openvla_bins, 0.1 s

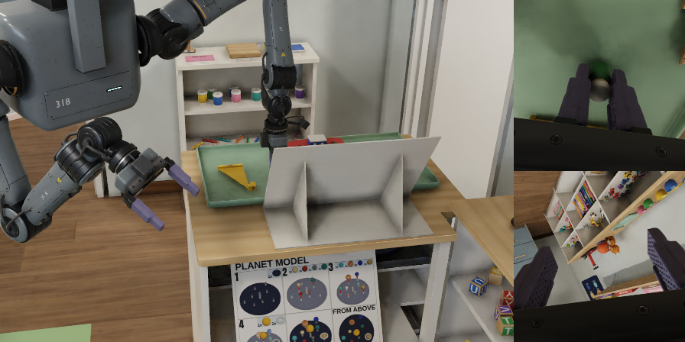R -160 70 1330, 74 66 -7, 61 -63 48, 94. L 55 -8 1983, 0 88 48, 17 47 -87, 22. Base. Camera 1746, 0 -88 -48

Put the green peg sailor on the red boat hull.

128 128 128 128 128 128 255 133 121 128 128 128 128 0 128 128 128
